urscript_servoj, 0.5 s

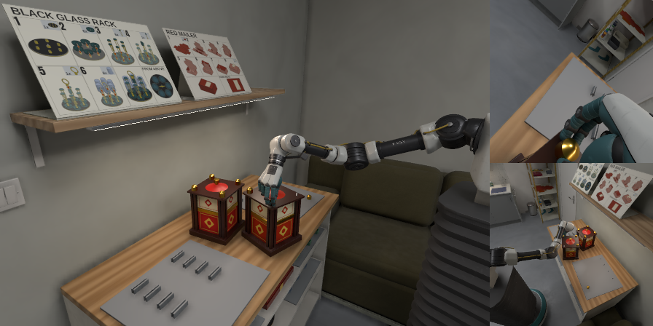R joints 33 57 68 73 -81 -41, 481 -582 238, 0 1 -100, 92 40 0, 18, tips 14 31 124, 24 63 125, 7 64 124, -10 40 64, -21 39 58. Torso joints 443. Base. Camera 1167 85 724, -60 -73 -33, -78 63 0
servoj([0.5690, 0.9978, 1.1866, 1.2790, -1.4148, -0.7069])
rq_move(207)
set_thumb([0.014, 0.031, 0.124])
set_index([0.024, 0.063, 0.125])
set_middle([0.007, 0.064, 0.124])
set_ring([-0.010, 0.040, 0.064])
set_little([-0.021, 0.039, 0.058])
set_torso([0.443])
set_base([0.000, 0.000, 0.0000])

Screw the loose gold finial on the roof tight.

servoj([0.2749, 1.0253, 1.5580, 0.7878, -1.2311, 0.3826])
rq_move(247)
set_thumb([0.017, 0.042, 0.121])
set_index([0.023, 0.057, 0.124])
set_middle([0.006, 0.059, 0.123])
set_ring([-0.010, 0.040, 0.058])
set_little([-0.021, 0.039, 0.054])
set_base([0.000, 0.000, 0.0004])
